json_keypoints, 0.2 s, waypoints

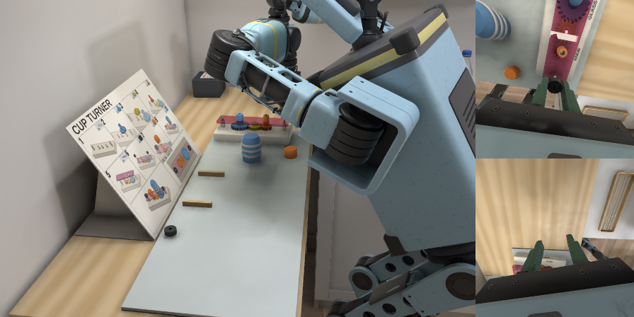R 516 -300 1039, 1 0 -100, -79 -61 -1, 45. L 398 -105 960, 1 0 -100, 32 -95 0, 26. Base. Camera -178 1049 1452, 49 -75 -45, -85 -53 -5
{"right": {"points": [514.7, -300.2, 1159.1, 541.5, -279.8, 1039.4, 489.5, -319.6, 1038.8]}, "left": {"points": [396.9, -105.6, 1080.0, 405.4, -127.1, 960.0, 391.0, -83.8, 959.9]}, "base": [0.0, 0.0, 0.000]}

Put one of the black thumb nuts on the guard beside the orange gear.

{"right": {"points": [514.4, -300.5, 1159.1, 541.2, -280.1, 1039.4, 489.2, -319.9, 1038.9]}, "left": {"points": [396.8, -105.5, 1075.0, 403.5, -121.5, 955.0, 392.9, -89.3, 954.9]}, "base": [0.1, -0.1, 0.000]}
